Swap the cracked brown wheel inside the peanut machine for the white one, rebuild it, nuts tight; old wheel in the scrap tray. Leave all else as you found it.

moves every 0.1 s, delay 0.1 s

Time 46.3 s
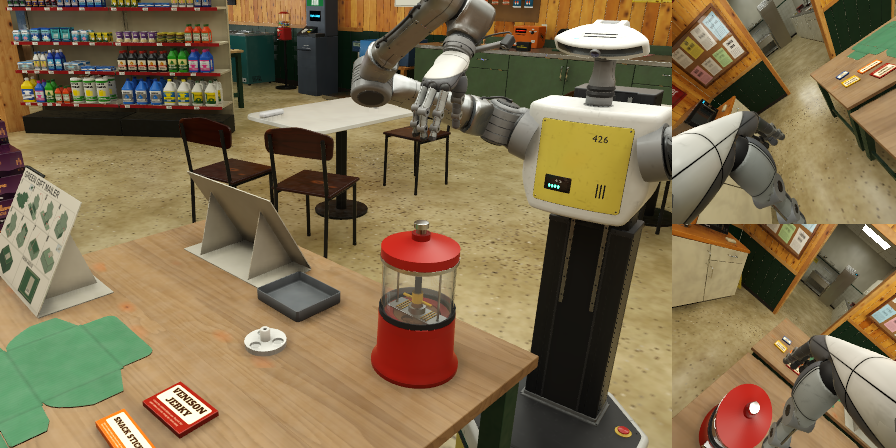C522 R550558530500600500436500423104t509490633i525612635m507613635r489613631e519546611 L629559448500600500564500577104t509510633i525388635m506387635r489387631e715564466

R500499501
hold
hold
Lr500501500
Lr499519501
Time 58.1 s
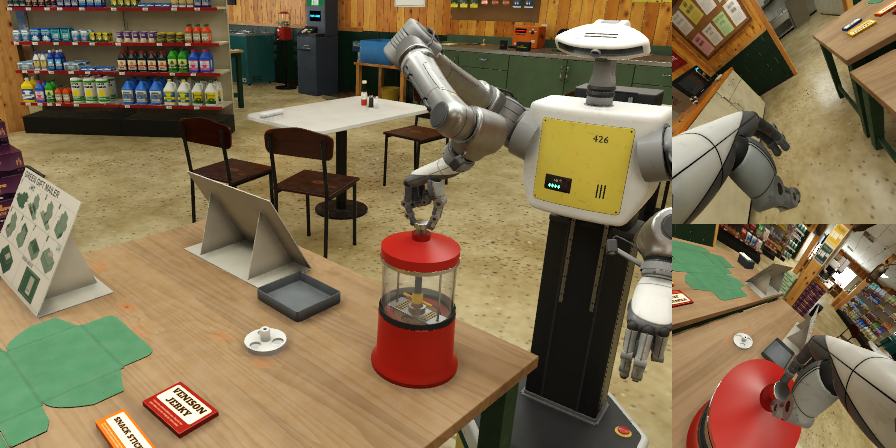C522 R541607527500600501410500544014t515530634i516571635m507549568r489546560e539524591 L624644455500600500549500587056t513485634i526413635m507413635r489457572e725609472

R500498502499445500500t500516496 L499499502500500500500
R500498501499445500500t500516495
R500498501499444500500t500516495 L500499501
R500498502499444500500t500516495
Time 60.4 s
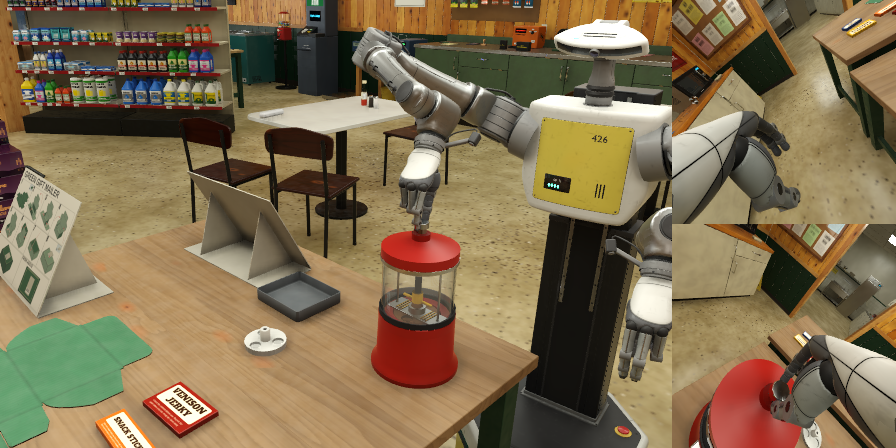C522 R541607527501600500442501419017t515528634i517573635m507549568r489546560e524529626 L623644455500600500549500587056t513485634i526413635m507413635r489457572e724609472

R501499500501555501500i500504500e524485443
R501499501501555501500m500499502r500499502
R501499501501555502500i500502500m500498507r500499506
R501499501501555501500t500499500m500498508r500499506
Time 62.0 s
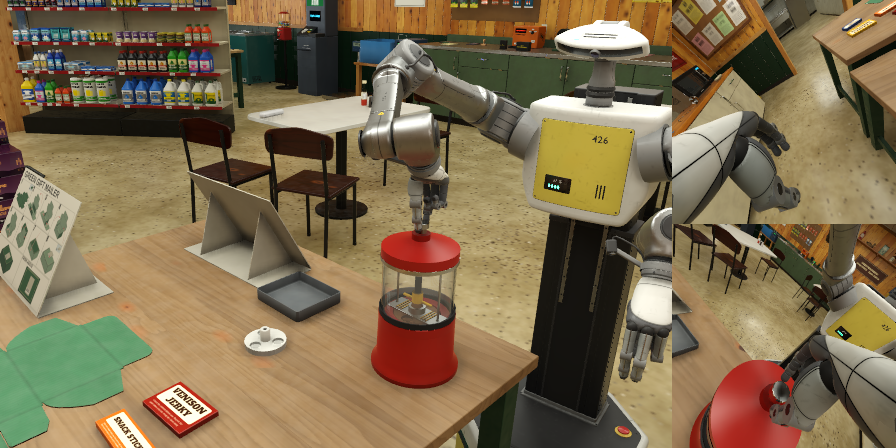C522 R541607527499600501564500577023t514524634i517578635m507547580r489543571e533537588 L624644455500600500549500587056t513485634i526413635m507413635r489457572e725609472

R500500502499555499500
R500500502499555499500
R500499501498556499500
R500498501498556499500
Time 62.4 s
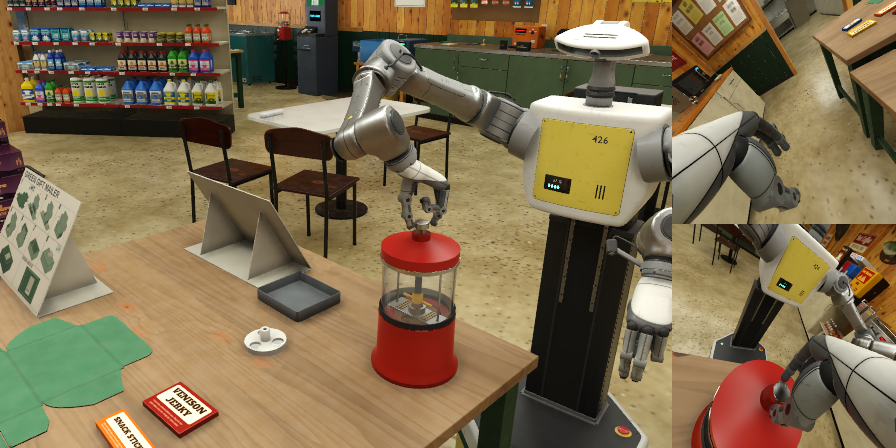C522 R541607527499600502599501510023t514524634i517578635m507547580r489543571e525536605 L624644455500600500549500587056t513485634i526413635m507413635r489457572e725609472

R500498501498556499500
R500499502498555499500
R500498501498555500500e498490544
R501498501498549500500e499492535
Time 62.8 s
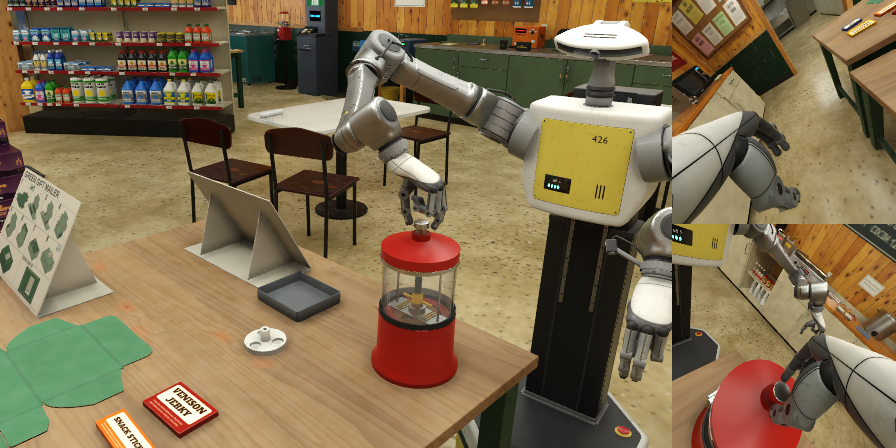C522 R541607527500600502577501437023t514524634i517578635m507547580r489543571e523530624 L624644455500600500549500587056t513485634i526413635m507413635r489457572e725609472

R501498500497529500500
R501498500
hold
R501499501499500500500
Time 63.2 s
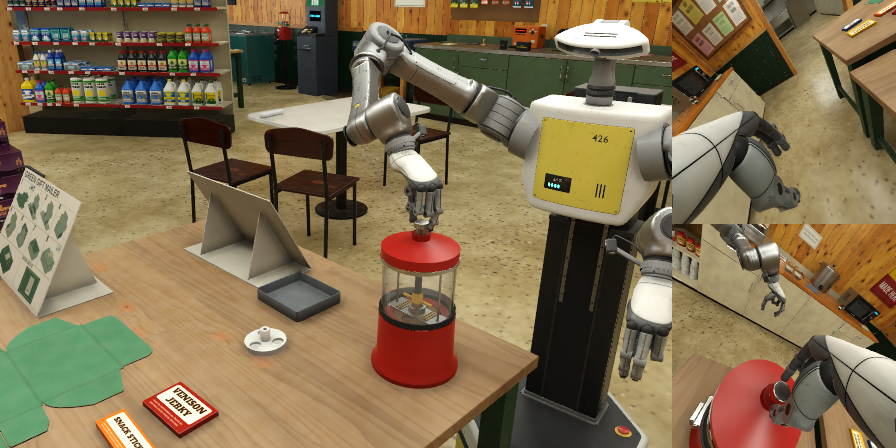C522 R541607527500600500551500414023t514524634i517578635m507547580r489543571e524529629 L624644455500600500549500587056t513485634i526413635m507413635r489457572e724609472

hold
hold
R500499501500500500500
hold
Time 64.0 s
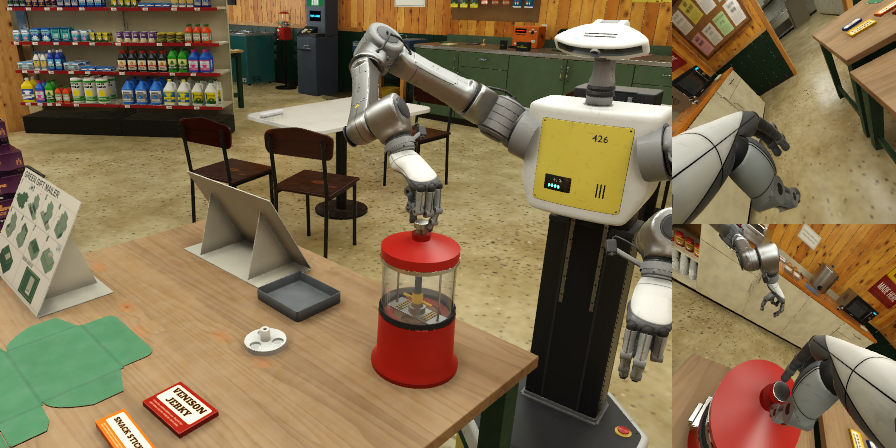C522 R541607527500600500551500414019t515526634i516576635m507547580r489543571e524529629 L624644455500600500549500587056t513485634i526413635m507413635r489457572e725609472

R501499501t501503500i500496500
Ri500496500
Rt500501500i500499500
Rt500507498i501493498m500500499r500501498
Rt501514496i502487496m500500496r500500497
Rt501516496i502485496r500500497
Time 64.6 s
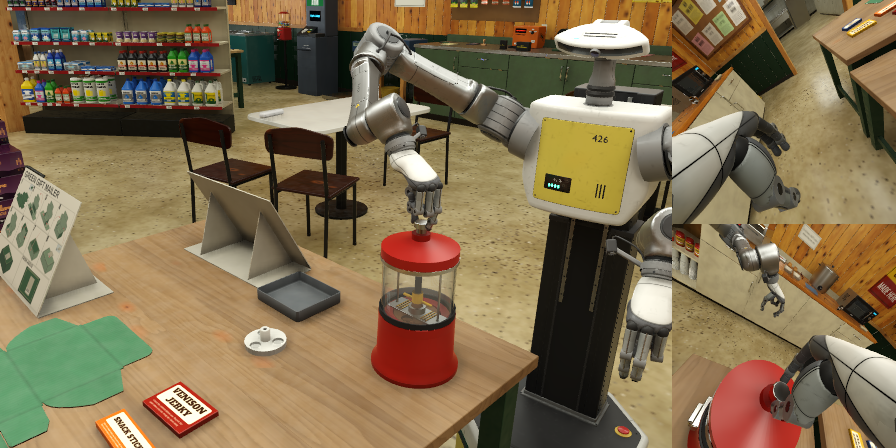C522 R541607527500600500551500414014t515529634i517572635m507547578r489544570e524529629 L624644455500600500549500587056t513485634i526413635m507413635r489457572e725609472

R501499501500494500500t501516496i502485496m500500497r500500497
R501500501500474500500t501516496m500500497r500500497
R501501501501455500500t501516496m500500497r500500497
R500501501501446500500t501515496m500500497r500500497
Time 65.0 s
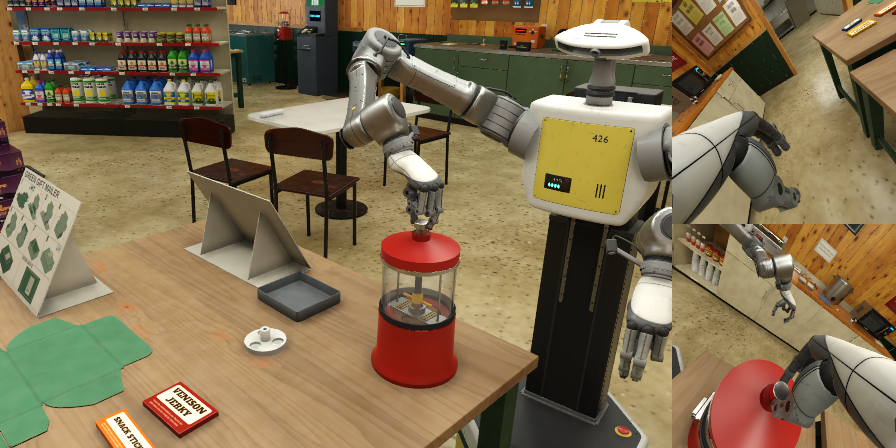C522 R541607527500600500576500435013t515530634i517572635m507547574r489543566e521535624 L624644455500600500549500587056t513485634i526413635m507413635r489457572e725609472

R501500501501445500500t501515496m500500497r500501497
R501500501501445500500t501515496m500500497r500501497
R501501501501445500500t501515496m500500497r500501497e512513444
R501501501501444500500t501515496m500501497r500501498
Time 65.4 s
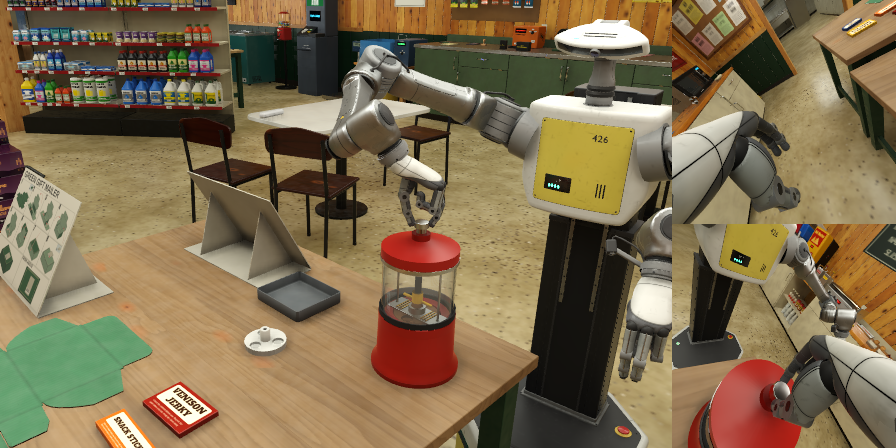C522 R541607527500600499600500507013t515530634i517572635m507547570r489545562e522542605 L624644455500600500549500587056t513485634i526413635m507413635r489457572e725609472

R501500501501444501500t501515496
R501500502501445501500t501515496r500502499
R501500502501445501500t501515496e522498459
R501500502502444501500t501515496
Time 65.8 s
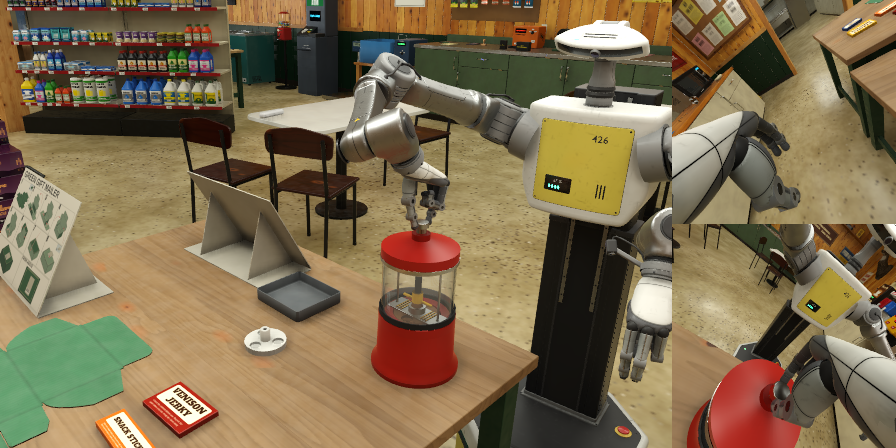C522 R541607527501600499566500575014t515530634i517571635m507548568r489547560e529543589 L624644455500600500549500587056t513485634i526413635m507413635r489457572e725609472

R501500501501444502500t501516496e527482472
R501500501501444502500t501516496e528474480
R501500502500445502500t501516496e526470488
R500500502501445501500t501516496
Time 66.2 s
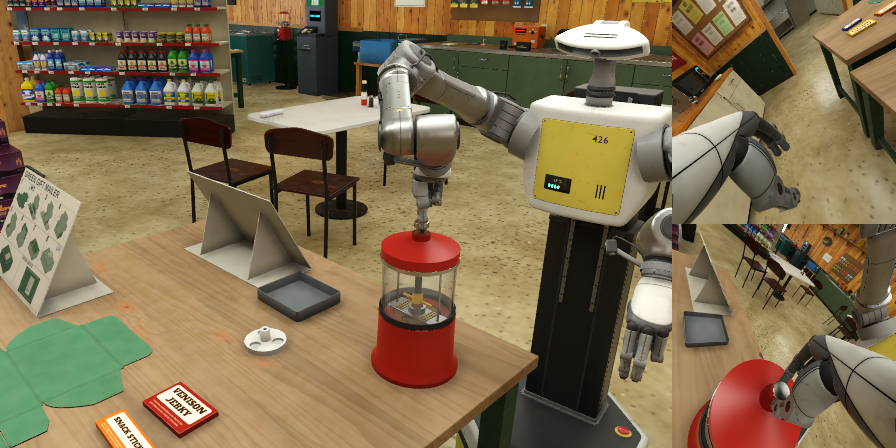C522 R541607527501600500493500600014t515530634i517571635m507548568r489547560e539533582 L624644455500600500549500587056t513485634i526413635m507413635r489457572e725609472

R500500502500444501500t501516496
R500500502500444501500t501516496e505480512
R500500502500444501500t501515496
R500499501500444501500t501516496
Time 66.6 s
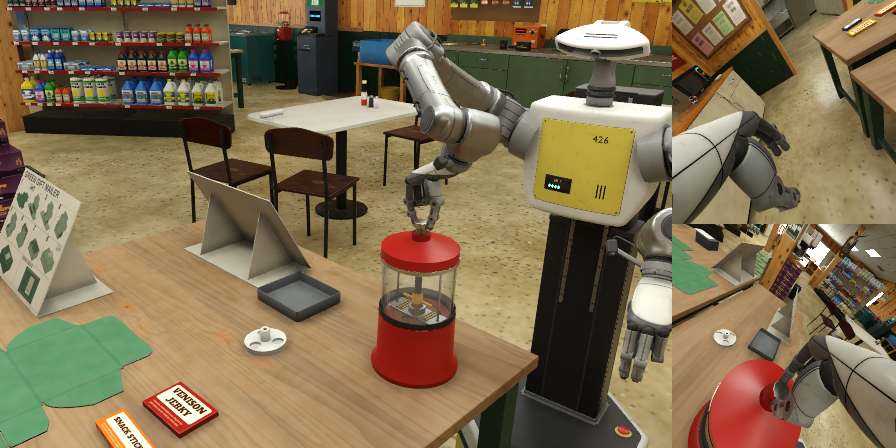C522 R541607527500600500425500566014t515530634i517571635m507548568r489547560e541524587 L624644455500600500549500587056t513485634i526413635m507413635r489457572e725609472

R500500501500444501500t501516496
R500500502499444500500t501515496
R500500502499445500500t501515496
R500500501499445500500t501515496
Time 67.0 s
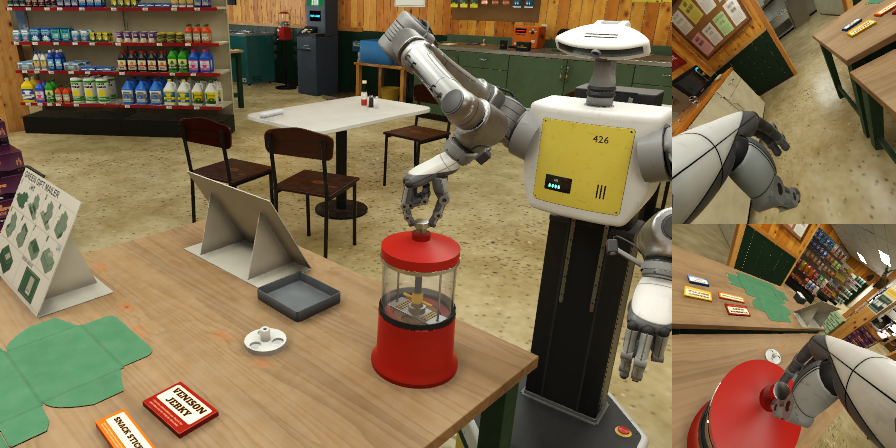C522 R541607527500600501400500503013t515530634i517572635m507548568r489547560e537521597 L624644455500600500549500587056t513485634i526413635m507413635r489457572e724609472

R500500501499444500500t501515496
R500500502499444499500t501515496
R500500502499445499500t501515496e477521550
R500500502499447499500t501515496
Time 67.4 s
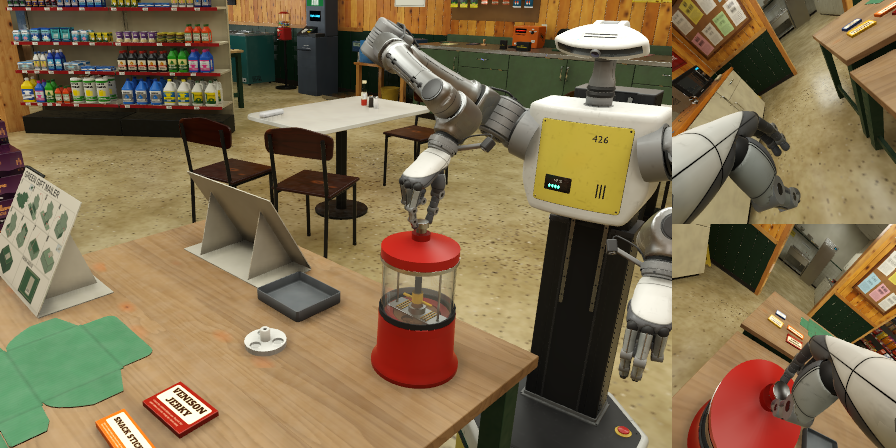C522 R541607527500600501434501425014t515530634i517571635m507548568r489547560e526527622 L624644455500600500549500587056t513485634i526413635m507413635r489457572e725609472

R500500502499452499500t501515496
R500500501498469499500t501515496
R500500501498487499500t501515496
Rt501515496
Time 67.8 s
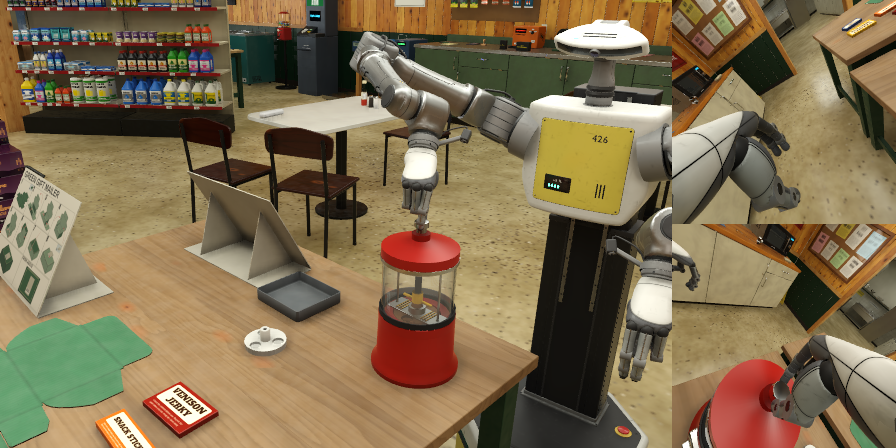C522 R541606527499600500475500403013t515530634i517572635m507548568r489547560e521534632 L624644455500600500549500587056t513485634i526413635m507413635r489457572e725609472

Rt501515496
Rt500511497i501488497
R500500501500502500500t500504499i500496499
R500500501500507500500t500499500i500501500
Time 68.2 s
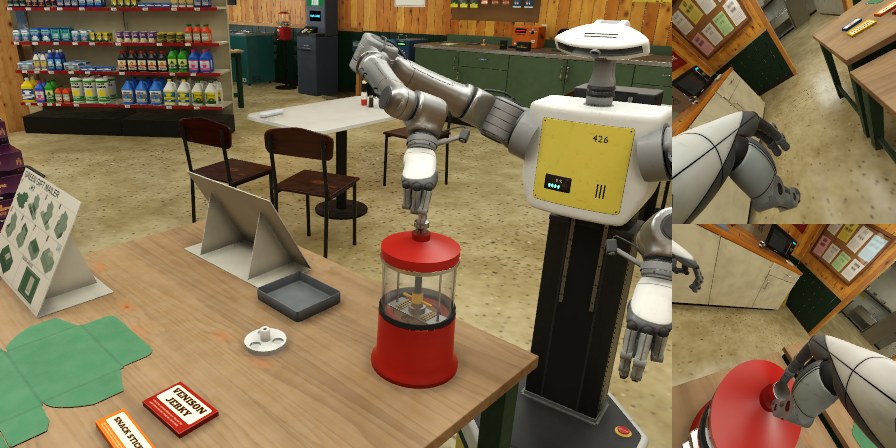C522 R541606527500600500474500403014t515530634i516572635m507548568r489547560e521534632 L624644455500600500549500587056t513485634i526413635m507413635r489457572e724609472

R501500501500523500500
R500500501500541500500i500501500e515476469
R501499500500552501500t500499500i500501500
R501498500500554501500t499497500i500503500e524476448
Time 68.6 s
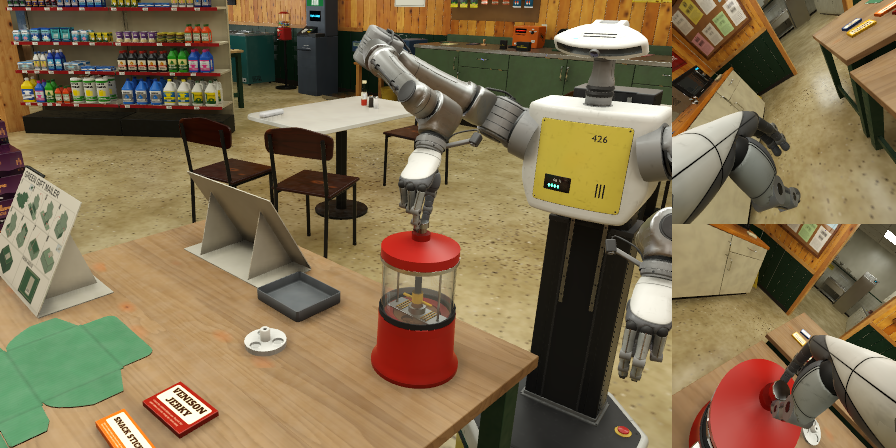C522 R541607527501600500431501427017t515528634i516574635m507548568r489547560e526527622 L624644455500600500549500587056t513485634i526413635m507413635r489457572e724609472

R501498500500555501500t499496500
R501499501501555501500
R501499501501555501500i500501500m500499504r500498504
R500499501501556501500i500501500m500499507r500497507e522502449
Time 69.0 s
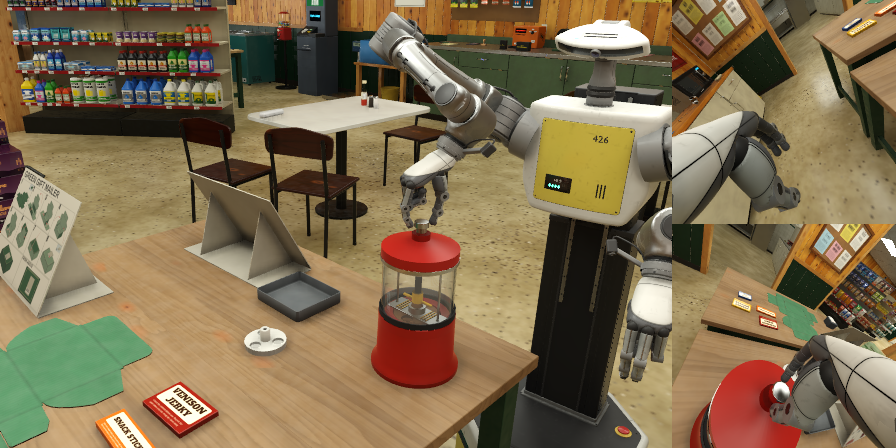C522 R541607527501600499401501486022t514524634i516577635m507548568r489547560e532522607 L624644455500600500549500587056t513485634i526413635m507413635r489457572e724609472

R500500502501556501500i500501500m500498508r500497507
R501499502501555501500m499500507r500499506
R501500502501555500500m499500505r500500504
R501500501501555500500r500500503e506519471
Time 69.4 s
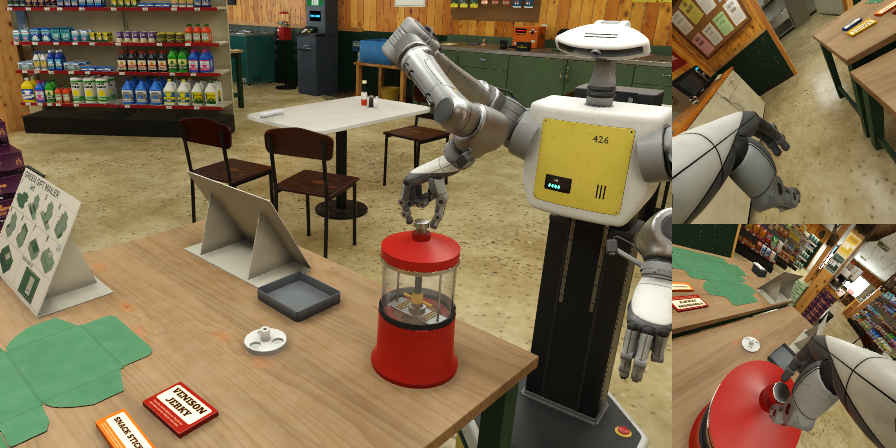C522 R541606527500600499426500568022t514524634i516578635m507547578r489544569e539526587 L624644455500600500549500587056t513485634i526413635m507413635r489457572e724609472

R500501502501555500500
R501500502500555500500
R500500502500555499500m500501501
R500500502500555499500e490520498
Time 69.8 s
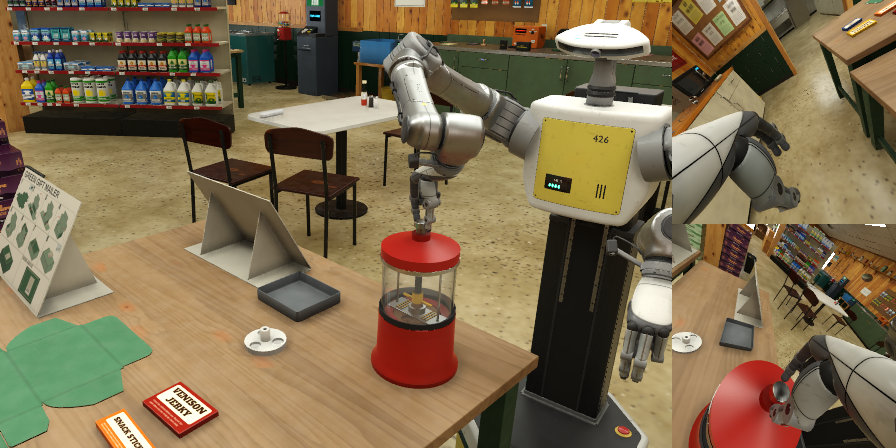C522 R541607527499600500496500600022t514524634i517578635m506547579r489543571e538534582 L624644455500600500549500587056t513485634i526413635m507413635r489457572e725609472

R500500502500555499500
R500499502499555500500
R500500502499555499500
R500500502499555499500e480507528
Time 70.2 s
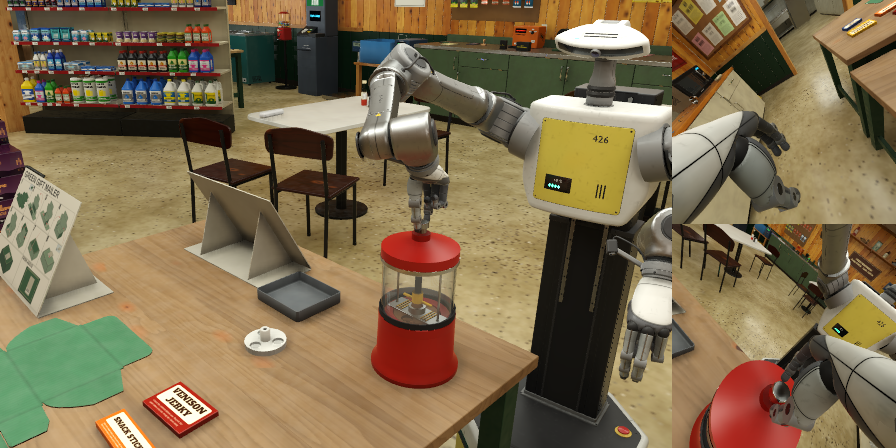C522 R541607527499600501567500574023t514524634i517578635m507547580r489543571e532539587 L624644455500600500549500587056t513485634i526413635m507413635r489457572e725609472

R500500502499555499500
R500498502498555499500
R500498502498556499500e484493546
R500498501498556499500
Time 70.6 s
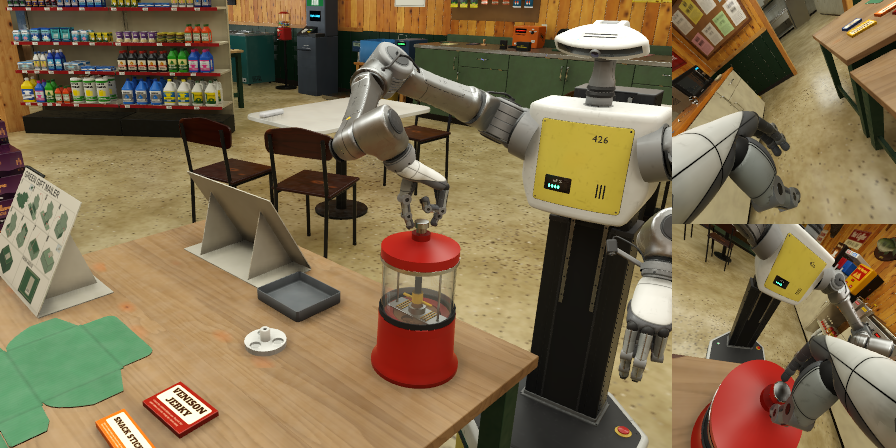C522 R541607527499600501600501506023t514524634i517578635m507547580r489543571e525537604 L624644455500600500549500587056t513485634i526413635m507413635r489457572e725609472

R501499501498555499500
R501498501498555499500
R500499502498556500500e498488545
R500498501498553500500e500489538
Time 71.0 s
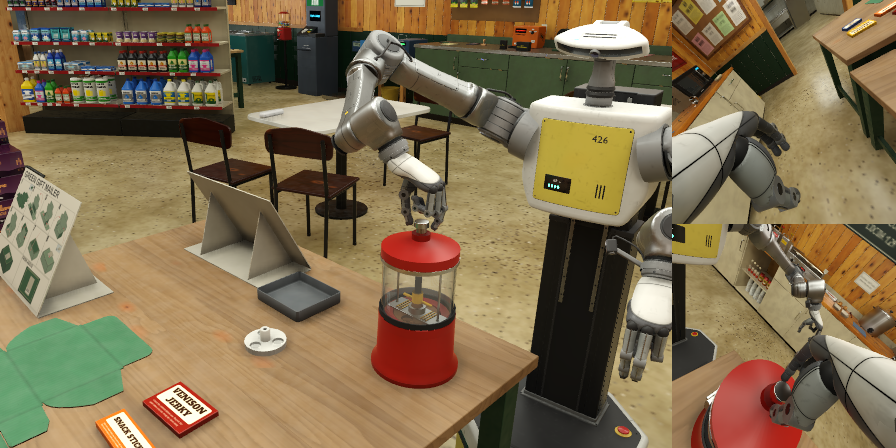C522 R541607527500600502575501434023t514524634i517578635m507547580r489543571e523531623 L624644455500600500549500587056t513485634i526413635m507413635r489457572e725609472

R501497501498535500500
R501497500498515500500
hold
hold
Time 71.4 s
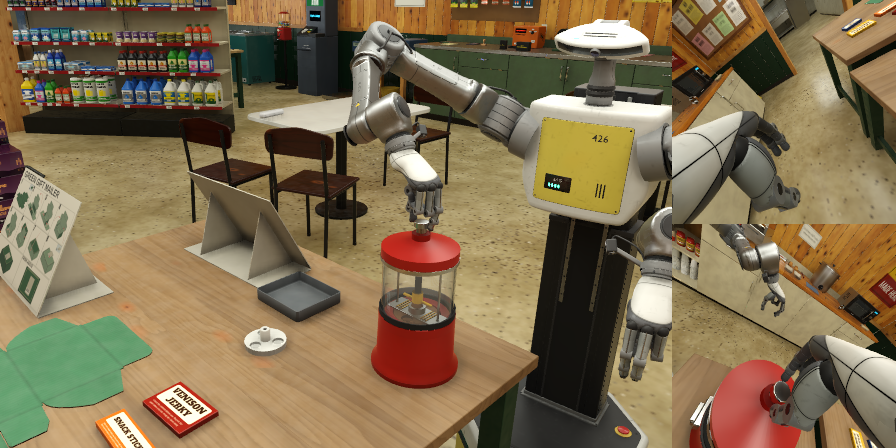C522 R541606527500600500550500414023t514524634i517578635m507547580r489543571e524528629 L624644455500600500549500587056t513485634i526413635m507413635r489457572e724609472

hold
hold
R501500502
hold
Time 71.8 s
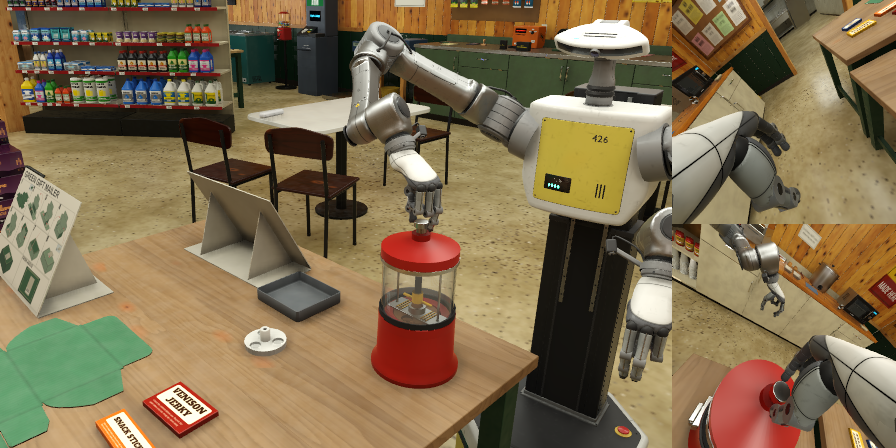C522 R541607527500600500550500414023t514524634i517578635m507547580r489543571e524528629 L624644455500600500549500587056t513485634i526413635m507413635r489457572e725609472

R501500501
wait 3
Rt501503500i500497500
Rt501504500i500496500
Rt501504500i500496500
